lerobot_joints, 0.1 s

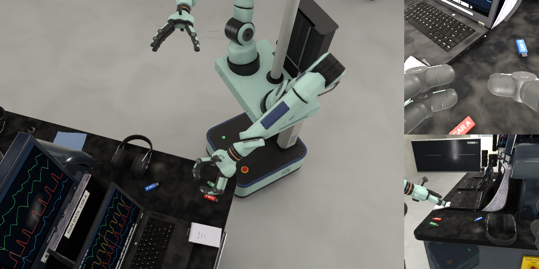R joints -7 -20 -11 139 71 55 -45, 455 -113 1313, 60 80 -7, 79 -60 -9, 152, tips 0 -92 177, 15 90 178, -15 90 178. L joints 37 2 20 127 162 8 -102, 623 403 1109, 82 2 -57, 1 -100 -1, 35, tips 0 29 159, 15 -28 160, -15 -28 160. Torso joints 500. Camera 879 942 2546, -23 -44 -87, -88 47 -1
{"right_j1.pos": -7.4, "right_j2.pos": -19.7, "right_j3.pos": -10.8, "right_j4.pos": 139.2, "right_j5.pos": 71.1, "right_j6.pos": 55.0, "right_j7.pos": -45.0, "right_grip.pos": 100, "right_thumb_x.pos": 0.0, "right_thumb_y.pos": -91.8, "right_thumb_z.pos": 176.7, "right_index_x.pos": 15.2, "right_index_y.pos": 90.1, "right_index_z.pos": 178.2, "right_middle_x.pos": -15.2, "right_middle_y.pos": 90.1, "right_middle_z.pos": 178.2, "left_j1.pos": 37.2, "left_j2.pos": 1.8, "left_j3.pos": 19.9, "left_j4.pos": 126.9, "left_j5.pos": 161.6, "left_j6.pos": 7.7, "left_j7.pos": -102.3, "left_grip.pos": 23, "left_thumb_x.pos": 0.0, "left_thumb_y.pos": 29.5, "left_thumb_z.pos": 158.8, "left_index_x.pos": 15.2, "left_index_y.pos": -27.7, "left_index_z.pos": 160.1, "left_middle_x.pos": -15.2, "left_middle_y.pos": -27.7, "left_middle_z.pos": 160.1, "t1.pos": 500.5}

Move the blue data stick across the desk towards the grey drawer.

{"right_j1.pos": -7.4, "right_j2.pos": -19.6, "right_j3.pos": -10.8, "right_j4.pos": 139.3, "right_j5.pos": 71.2, "right_j6.pos": 55.1, "right_j7.pos": -45.2, "right_grip.pos": 100, "right_thumb_x.pos": 0.0, "right_thumb_y.pos": -91.7, "right_thumb_z.pos": 176.7, "right_index_x.pos": 15.2, "right_index_y.pos": 90.1, "right_index_z.pos": 178.2, "right_middle_x.pos": -15.2, "right_middle_y.pos": 90.1, "right_middle_z.pos": 178.2, "left_j1.pos": 23.4, "left_j2.pos": 2.3, "left_j3.pos": 6.7, "left_j4.pos": 126.0, "left_j5.pos": 164.3, "left_j6.pos": 6.2, "left_j7.pos": -104.3, "left_grip.pos": 23, "left_thumb_x.pos": 0.0, "left_thumb_y.pos": 30.0, "left_thumb_z.pos": 158.6, "left_index_x.pos": 15.2, "left_index_y.pos": -26.8, "left_index_z.pos": 159.7, "left_middle_x.pos": -15.2, "left_middle_y.pos": -26.8, "left_middle_z.pos": 159.7, "t1.pos": 501.1}
